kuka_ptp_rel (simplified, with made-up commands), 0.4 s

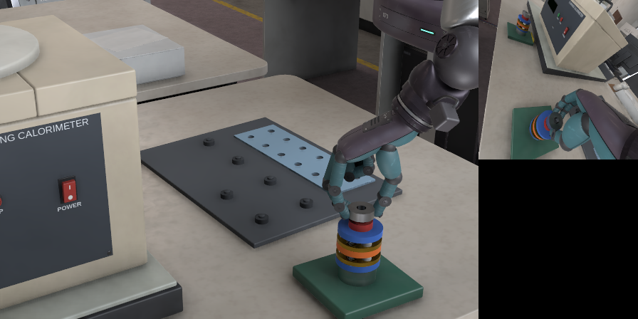R joints -57 57 -8 78 -40 52 117, 493 371 126, 0 1 -100, 79 -61 0, 24, tips 13 26 123, 23 66 125, 5 64 125, -10 43 56, -22 41 51. Torso joints 727. Base. Camera 1063 1105 631, -42 -80 -43, -88 47 -1

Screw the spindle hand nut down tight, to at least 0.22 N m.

PTP_REL {A1 -0.09, A2 -0.48, A3 -0.11, A4 0.80, A5 -0.58, A6 -0.86, A7 -0.88}
GRIP(9.2)
SET_thumb({thumb_x -0.4, thumb_y -4.1, thumb_z 3.1})
SET_index({index_x 0.1, index_y 1.8, index_z 0.6})
SET_middle({middle_x -0.4, middle_y 2.7, middle_z 1.3})
